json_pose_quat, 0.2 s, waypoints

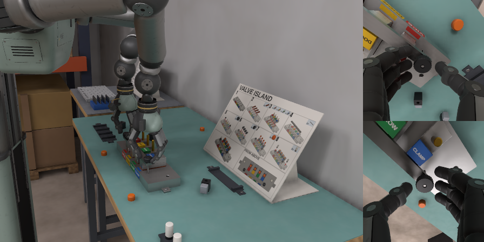R 393 -144 96, 0 0 -100, 96 -30 0, 34, tips 0 -26 145, 23 25 147, 0 25 147, -23 25 146. L 312 74 94, 0 0 -100, -83 55 0, 34, tips 0 27 145, 23 -25 147, 0 -25 147, -23 -25 147. Base. Camera 399 -1098 534, 10 94 -32, 100 -9 4
{"right": {"position": [0.393, -0.144, 0.096], "rotation": [0.002, -0.805, -0.593, -0.002], "gripper": 0.034, "thumb": [0.000, -0.026, 0.145], "index": [0.023, 0.025, 0.147], "middle": [0.000, 0.025, 0.147], "ring": [-0.023, 0.025, 0.146]}, "left": {"position": [0.312, 0.074, 0.094], "rotation": [0.000, -0.472, 0.882, -0.001], "gripper": 0.034, "thumb": [0.000, 0.027, 0.145], "index": [0.023, -0.025, 0.147], "middle": [0.000, -0.025, 0.147], "ring": [-0.023, -0.025, 0.147]}, "base": [0.000, 0.000, 0.000]}

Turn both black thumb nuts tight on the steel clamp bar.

{"right": {"position": [0.393, -0.144, 0.095], "rotation": [0.002, -0.805, -0.594, -0.001], "gripper": 0.032, "thumb": [0.000, -0.025, 0.145], "index": [0.023, 0.025, 0.146], "middle": [0.000, 0.023, 0.147]}, "left": {"position": [0.313, 0.074, 0.093], "rotation": [0.000, -0.473, 0.881, 0.000], "gripper": 0.033, "thumb": [0.000, 0.026, 0.145], "index": [0.023, -0.024, 0.147], "middle": [0.000, -0.023, 0.147], "ring": [-0.023, -0.025, 0.146]}}
